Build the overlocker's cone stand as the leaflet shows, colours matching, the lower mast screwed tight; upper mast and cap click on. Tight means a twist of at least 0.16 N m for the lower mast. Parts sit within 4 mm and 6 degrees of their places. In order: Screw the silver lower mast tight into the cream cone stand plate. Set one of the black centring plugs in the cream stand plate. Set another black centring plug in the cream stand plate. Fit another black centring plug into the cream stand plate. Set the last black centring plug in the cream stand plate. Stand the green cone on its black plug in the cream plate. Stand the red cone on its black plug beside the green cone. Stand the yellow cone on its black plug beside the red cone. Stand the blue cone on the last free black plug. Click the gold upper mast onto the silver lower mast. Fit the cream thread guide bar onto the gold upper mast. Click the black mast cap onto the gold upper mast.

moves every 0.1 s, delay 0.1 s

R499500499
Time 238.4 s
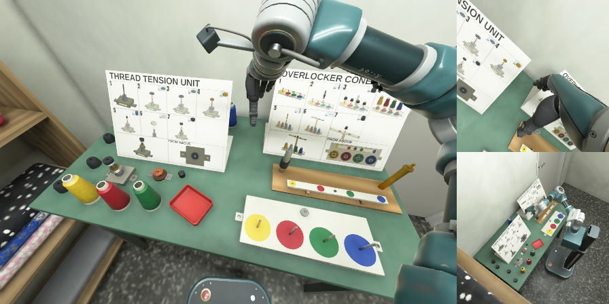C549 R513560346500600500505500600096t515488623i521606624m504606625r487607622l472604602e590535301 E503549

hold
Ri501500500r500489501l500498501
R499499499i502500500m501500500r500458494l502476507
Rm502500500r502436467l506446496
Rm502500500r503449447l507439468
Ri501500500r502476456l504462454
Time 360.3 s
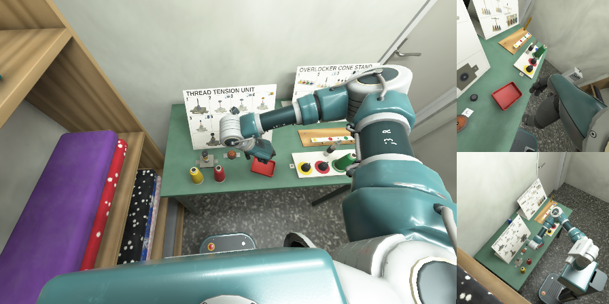C560 R520644331500600501600500509052t514513625i524580626m506580626r490540566l479539559e566561324 E495560

R446506494e446500514
R447508494e444500510
R448511494
R452516494
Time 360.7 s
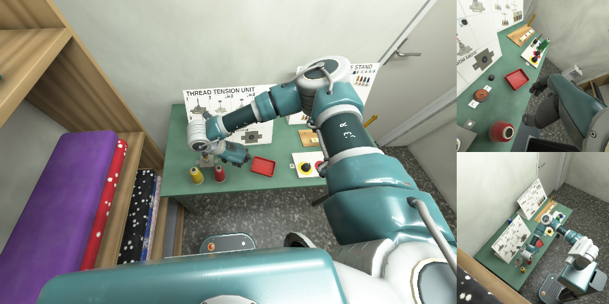C560 R497647329500600500600500508052t515513625i524580626m506580626r490540566l479539559e543562328 E495560

R465519495
R479519497
R491512499
R498504499
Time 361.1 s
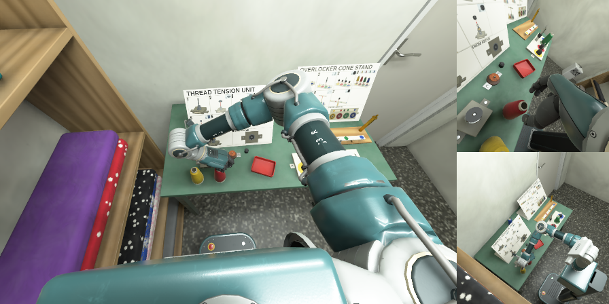C560 R487655328500600500600500508052t514513625i524580626m506580626r490540566l479539559e532569327 E495560

R500500499
hold
R499502499
R500513499
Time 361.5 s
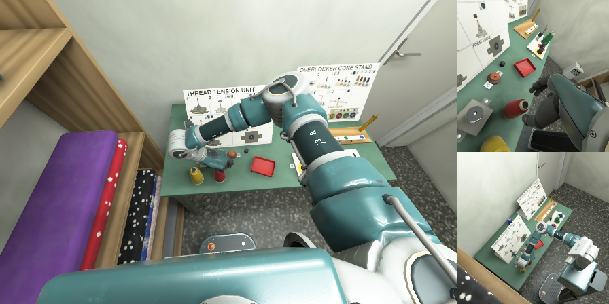C560 R487655328500600500600500509052t514513625i524580626m506580626r490540566l479539559e532569327 E495560

R500525499t500503500i500498500m500498500
R500528499500501501500t501504500
R500525499t500502500i500498500
R500516499501500500500t500505500i500494500m500495500
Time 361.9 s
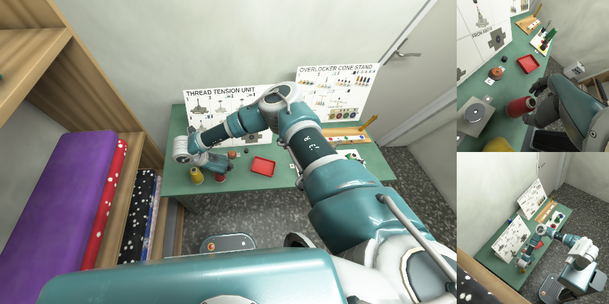C560 R487666328499600500600501508047t515516625i524578626m506578625r490540566l479539559e530576325 E495560

R499506498t500505500m500495500
R499502499i500494500m500495500
R499502499t500505500i500494500m501495500
Rt500499500i500497500m501495500
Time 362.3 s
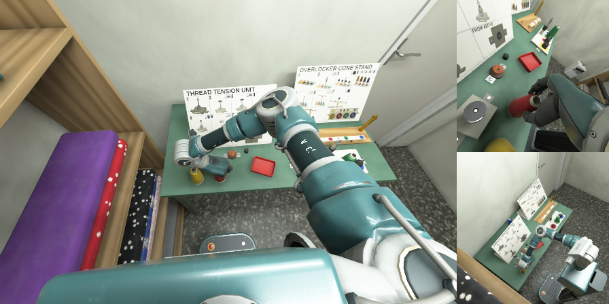C560 R487668328499600501600501508037t515520625i524572626m506572626r490540566l479539559e530577325 E495560

Rt500499500i500499500m500495500
Rt500505499i500496499m500499499
Rt501511498i499495499m500498499r500501498l500500498
R500498499t501512498r500500497
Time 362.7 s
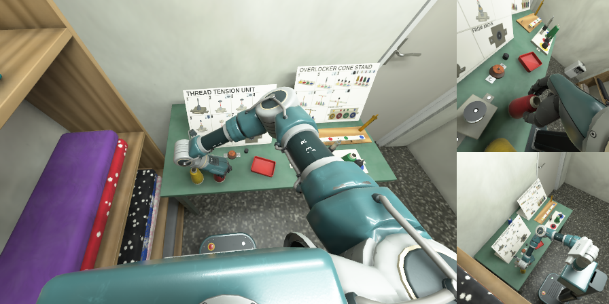C560 R487668328499600501600501508036t515519624i524571626m506570625r490540565l479539559e530577325 E495560

R504487500t501510498l501500497
R510476500i500495499m500497499r500500497
R523471501i500494499r500500497l501501497
R537472502t501510499m499496499
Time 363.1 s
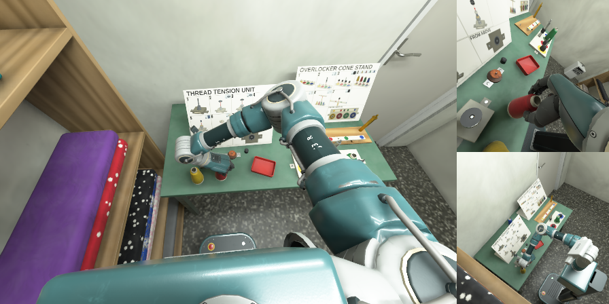C560 R492660329499600501600501508035t515521624i524571626m507571625r490540562l479539556e536571327 E495560

R546476504t501511498i499493498m499495498r500500497l500500498
R549481504t501512498l500500498
R549484504r500501497l500500498
R549486504l500501498
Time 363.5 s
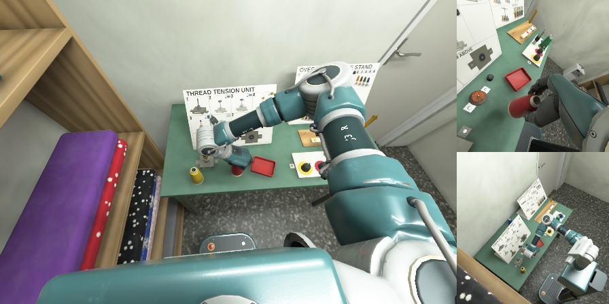C560 R513652331499600501600501508035t515521624i524571625m506570625r490540559l479540553e556562327 E495560

R549487504
R550488503
R550489503r500501499l500501499
R550490504
